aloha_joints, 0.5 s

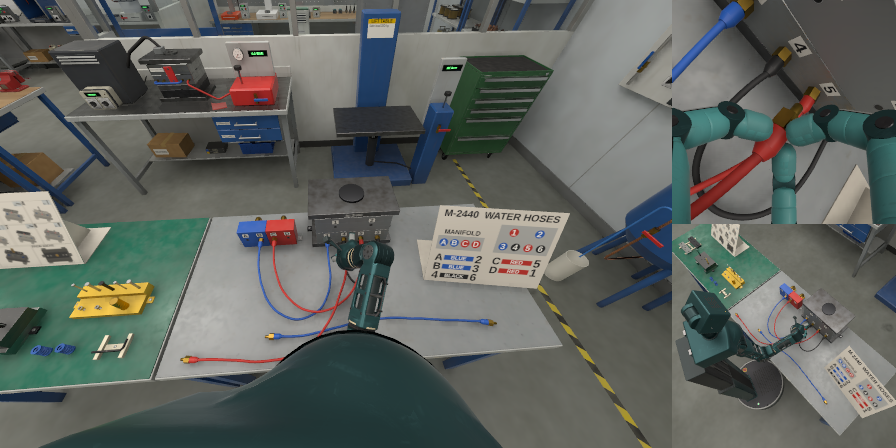R joints 4 10 108 40 -101 49, 544 65 134, 69 12 -72, 48 -82 32, 14, tips 0 -18 136, 10 5 135, -14 8 137. Torso joints 780. Base. Camera 104 17 819, 61 14 -78, 22 -98 0
[0.063, 0.167, 1.876, 0.700, -1.756, 0.848, 0.09, 0.000, -0.018, 0.136, 0.010, 0.005, 0.135, -0.014, 0.008, 0.137, 0.780, 0.000, 0.000, 0.000]

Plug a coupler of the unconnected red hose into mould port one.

[-0.051, 0.322, 1.654, 0.695, -1.727, 0.717, 0.00, 0.000, -0.008, 0.129, 0.009, 0.004, 0.136, -0.002, -0.004, 0.124, 0.780, 0.000, 0.000, 0.000]
